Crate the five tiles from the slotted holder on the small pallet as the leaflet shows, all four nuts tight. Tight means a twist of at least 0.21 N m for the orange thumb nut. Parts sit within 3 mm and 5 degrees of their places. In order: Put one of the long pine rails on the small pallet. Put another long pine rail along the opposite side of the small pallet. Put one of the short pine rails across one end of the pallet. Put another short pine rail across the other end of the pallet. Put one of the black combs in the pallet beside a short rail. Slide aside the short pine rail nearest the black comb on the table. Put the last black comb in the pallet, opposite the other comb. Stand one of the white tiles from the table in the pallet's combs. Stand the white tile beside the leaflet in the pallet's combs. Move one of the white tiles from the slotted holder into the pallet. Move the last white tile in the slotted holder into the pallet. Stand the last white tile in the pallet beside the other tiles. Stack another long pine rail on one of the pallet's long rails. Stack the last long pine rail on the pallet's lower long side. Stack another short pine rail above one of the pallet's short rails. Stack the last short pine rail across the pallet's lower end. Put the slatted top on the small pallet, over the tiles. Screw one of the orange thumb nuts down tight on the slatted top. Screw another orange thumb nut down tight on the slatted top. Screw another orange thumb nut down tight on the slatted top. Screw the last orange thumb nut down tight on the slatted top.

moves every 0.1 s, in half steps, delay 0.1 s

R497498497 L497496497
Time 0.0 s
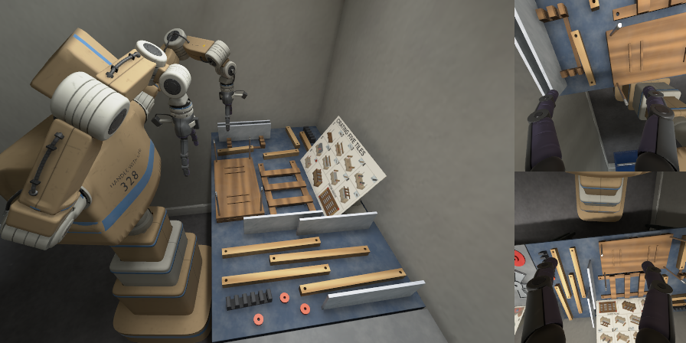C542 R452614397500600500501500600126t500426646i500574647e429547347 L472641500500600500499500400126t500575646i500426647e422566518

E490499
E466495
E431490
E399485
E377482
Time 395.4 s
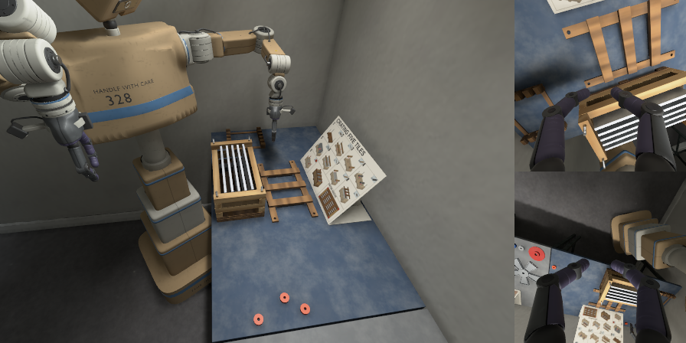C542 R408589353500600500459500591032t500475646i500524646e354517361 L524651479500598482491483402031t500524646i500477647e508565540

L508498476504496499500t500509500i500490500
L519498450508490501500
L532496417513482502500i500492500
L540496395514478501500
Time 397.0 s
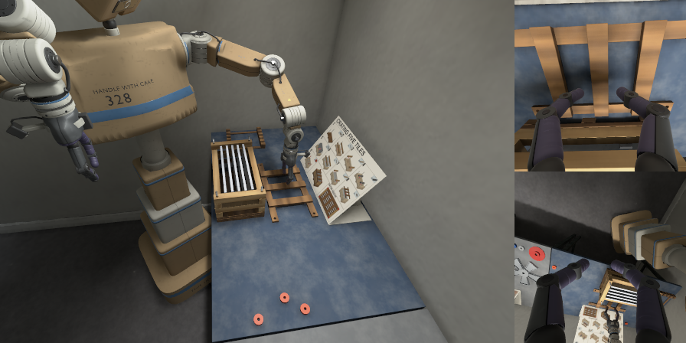C542 R408589353500600500459500591032t500475646i500524646e354517360 L538683445499600500516500401050t500533646i500467647e516580482

hold
hold
hold
L498518498
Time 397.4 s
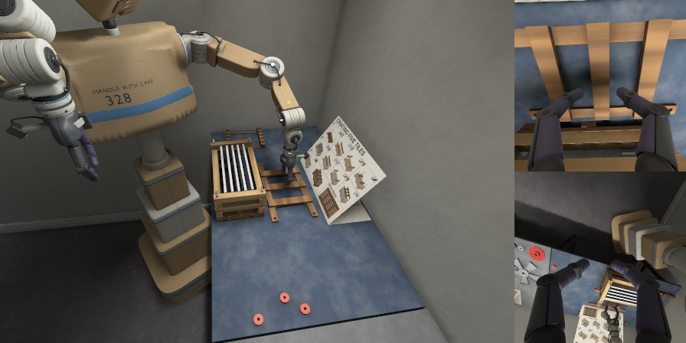C542 R408589353500600500459500591032t500475646i500524646e354517361 L539684445500600500515500401050t500533646i500467647e516580483

L496540499500498500500
L496548501
L496542501
L496532501
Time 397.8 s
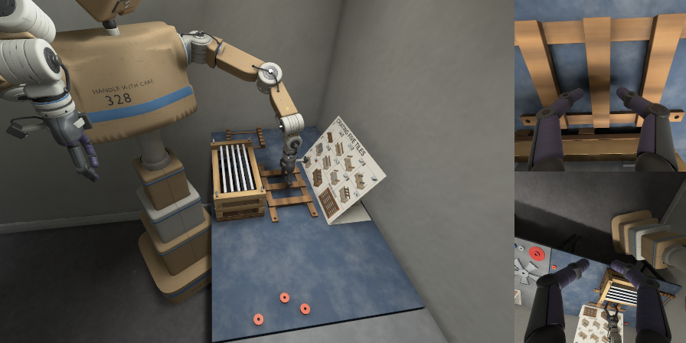C542 R408589353500600500459500591032t500475646i500524646e354517361 L539692445499600500516500401050t500533646i500467647e513586478

L496522501
L496508501
L496500503
hold
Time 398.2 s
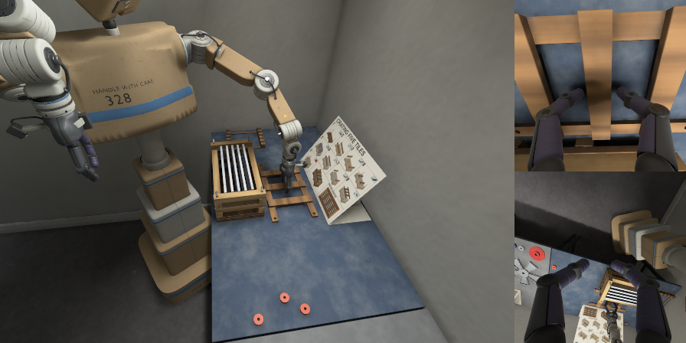C542 R408589353500600500459500591032t500475646i500524646e354517361 L538696445500600500516500401050t500533646i500467647e511589477

hold
Lt500495500i500506500
Lt500497500i500502499
Lt500492498i500512497
Lt500496500i500505500
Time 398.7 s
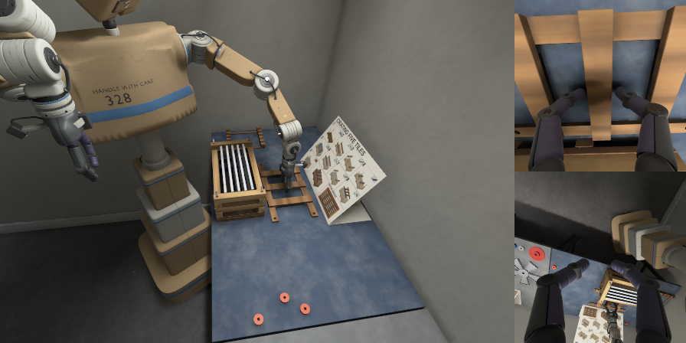C542 R408589353500600500459500591032t500475646i500524646e354517361 L539697445500600500516500401043t500530646i500470646e511589477

Lt500497501
Lt500498501i500497501
Lt500496500
Lt500494498i500510497
Lt500484494i500526491
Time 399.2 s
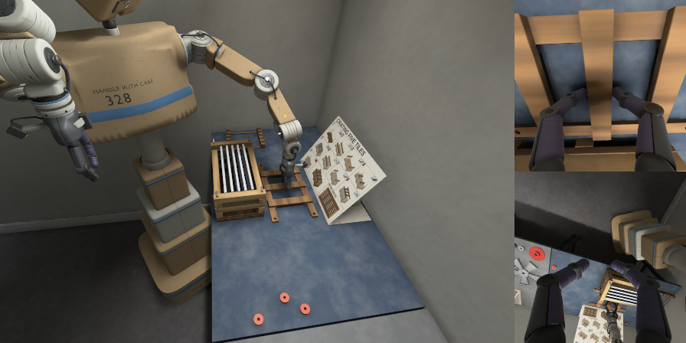C542 R408589353500600500459500591032t500475646i500524646e354517361 L539697445500600500516500401033t500524646i500474646e511589477

Lt500476489i500538482
Lt500474488i500539481
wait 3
L496492501
hold
hold
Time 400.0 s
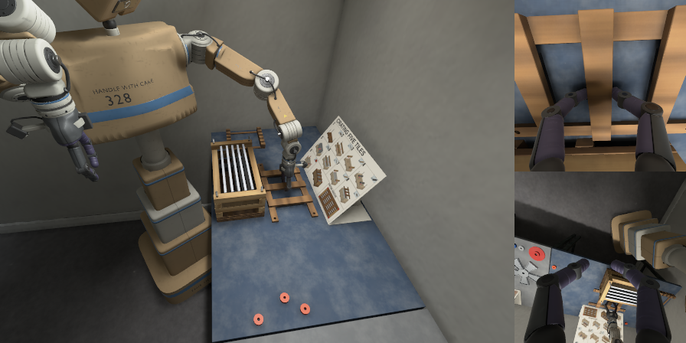C542 R408589353500600500459500591032t500475646i500524646e354517361 L539696445500600500516500401029t500522645i500476646e511589477

hold
L496486503
L496474501
L496458501
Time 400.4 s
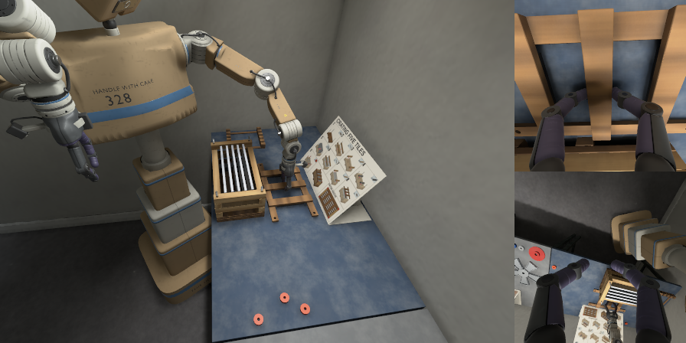C542 R408589353500600500459500591032t500475646i500524646e354517360 L539695445500600500516500401029t500522645i500476646e512588478

L496442501
L496428503
L496418501
L496414501
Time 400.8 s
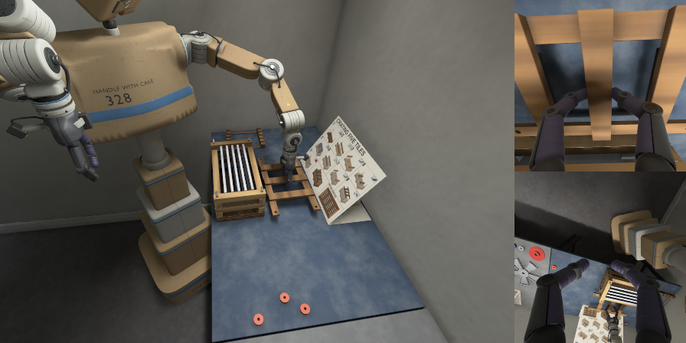C542 R408589353500600500459500591032t500475646i500524646e354517360 L538682445500600499516499401029t500522645i500476646e517579484

L496414503
L498414500
L498412500
L496414501
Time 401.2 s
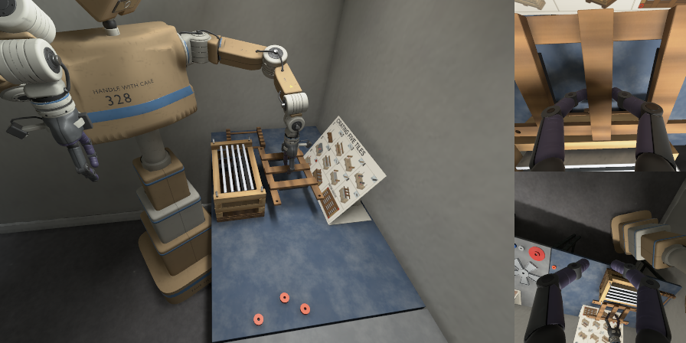C542 R408589353500600500459500591032t500475646i500524646e354517360 L539665445500600499516499401029t500522645i500476646e519569489

L492416501
L480424500e503458508
L460436501e499452506
L427460501e499464508
